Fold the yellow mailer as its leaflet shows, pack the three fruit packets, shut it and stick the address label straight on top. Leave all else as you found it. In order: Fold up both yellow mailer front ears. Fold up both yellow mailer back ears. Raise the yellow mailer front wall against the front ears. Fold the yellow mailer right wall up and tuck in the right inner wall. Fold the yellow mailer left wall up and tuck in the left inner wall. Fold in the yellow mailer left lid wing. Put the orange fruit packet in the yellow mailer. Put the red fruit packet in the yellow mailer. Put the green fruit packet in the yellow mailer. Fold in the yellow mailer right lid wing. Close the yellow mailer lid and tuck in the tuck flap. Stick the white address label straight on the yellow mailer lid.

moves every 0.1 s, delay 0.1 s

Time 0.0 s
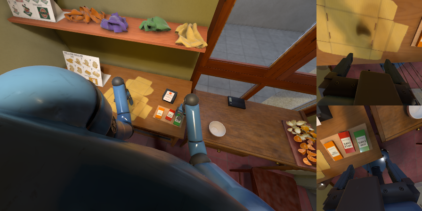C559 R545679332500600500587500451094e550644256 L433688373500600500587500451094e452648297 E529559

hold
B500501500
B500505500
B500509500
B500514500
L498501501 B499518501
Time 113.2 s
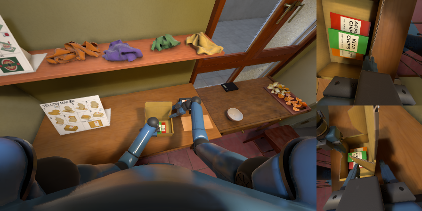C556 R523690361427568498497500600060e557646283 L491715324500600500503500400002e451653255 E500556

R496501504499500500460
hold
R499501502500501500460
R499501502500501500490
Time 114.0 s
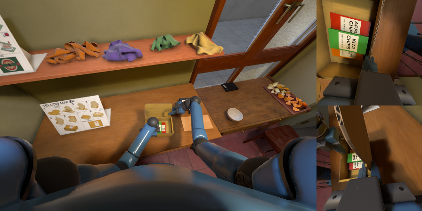C556 R522690362427568498497500600014e557645284 L491715324500600500503500400002e451653255 E500556

R500501502
hold
hold
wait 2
R500502503
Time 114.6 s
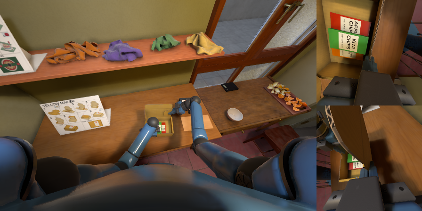C556 R522690361427568497496500600007e557645284 L491715324500600500503500400002e451653255 E500556

hold
R500502503
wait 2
L500505500500500500540
L500501500500500500540
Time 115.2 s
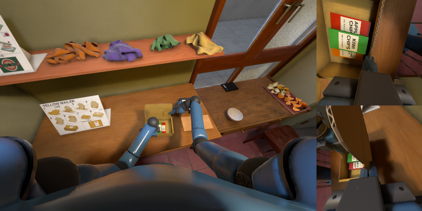C556 R522690362427568497496500600007e557645285 L491715324500600500503500400002e451653255 E500556

L500499500500500500540
L500495501500500500540
L499481500500500500540
L496468500500500499540
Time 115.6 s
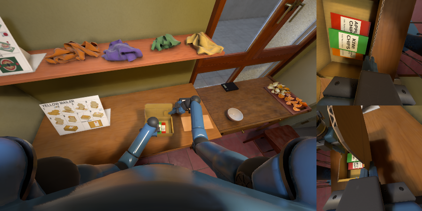C556 R522690362427568497496500600007e557645284 L491713323500600500502500400002e451653254 E500556

L483471500501499492540
L470482500502499485540
L461496498501500483540
L459501500501500483540
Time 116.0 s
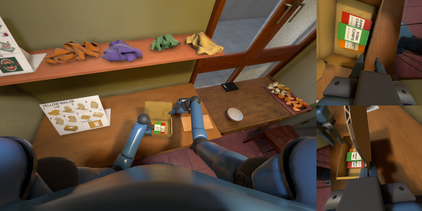C556 R522690362427568498497500600007e557645284 L481703323514599500502500400042e447653250 E500556

L465504509501499483531
L474506519501499485500
L488508529500500491500
L500509535
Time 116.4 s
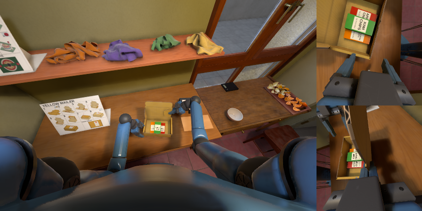C556 R522690362427568498497500600007e557645284 L468704328537593501503500400080e446653246 E500556

L503509524
L502509508
L500510500
L500511499
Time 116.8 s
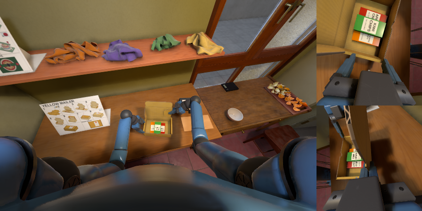C556 R522690361427568497497500600007e557645284 L469708336538592501503500400080e446653256 E500556

L500513499
L501516500
L502517500
hold
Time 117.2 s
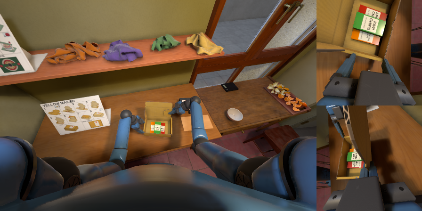C556 R522690362427568498497499600007e557645285 L468710337538592499502498400080e446653258 E500556

hold
R500502502499500500540
R502502502499500500540
R503502502499500500540
R509502502500500500540
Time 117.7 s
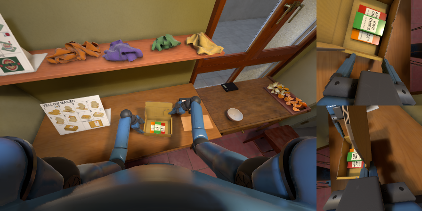C556 R522690362427568498497499600007e558645285 L468710337539592499502498400080e446652259 E500556

R527501503501501499539
R542498504504502497500
R539485503512505494500
R527471501518508490500
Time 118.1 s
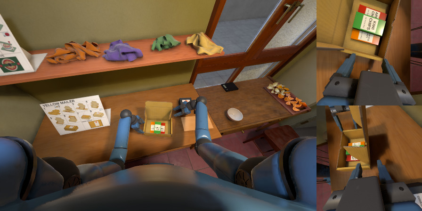C556 R535689362429570504500494600050e561645284 L468710337539592499502498400080e446652259 E500556

R514459499521509488500
R504453498522509488500
R500451498522509489500
R498451499522510489500
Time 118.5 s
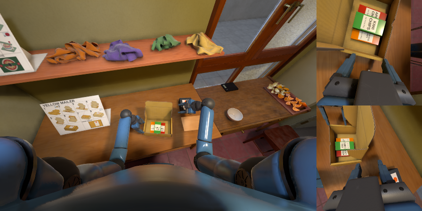C556 R540670361445575537509461592050e558651268 L468710337539592499502498400080e446652259 E500556

R489455503523510488500
R478460506523510488500
R467468510522510489500
R459476514522509489500
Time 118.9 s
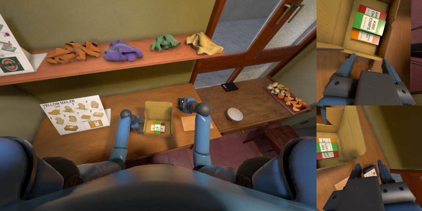C556 R534651361466565568511431571050e554653254 L468710337538592499502498400080e446652259 E500556

R455482515523509488500
R455486513523509488500
R456494510522509489500
R458504506520508490500
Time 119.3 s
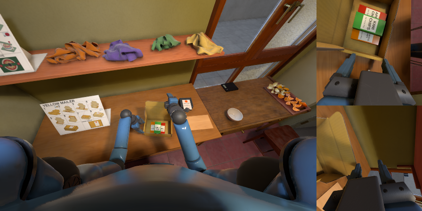C556 R514643366488542590505410542050e553653249 L468710337539592499502498400080e446652259 E500556

R469506503515505493500
R487503503507502497500
R499502504
hold
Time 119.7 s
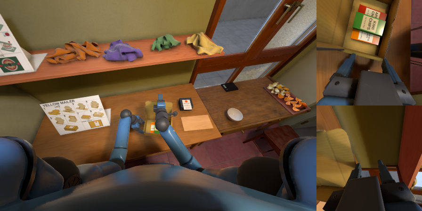C556 R503645366497525597499403525050e552653250 L468710337539592499502498400080e446652259 E500556

hold
hold
hold
R502501504
R503502504
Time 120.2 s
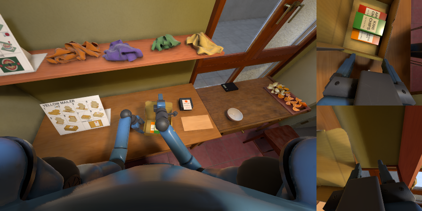C556 R503645366497526597499403526050e552653250 L468710337539592499502498400080e446652259 E500556

hold
hold
hold
R502508511500506500500
R503514515500510500500
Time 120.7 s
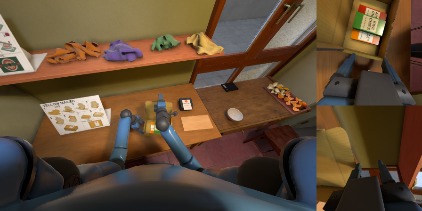C556 R503645366497526597499403526050e552653250 L468710337539592499502498400080e446652259 E500556

R501512494
R499511469498502500500
R499515466495501500500
R500519476493500500500 L505514500
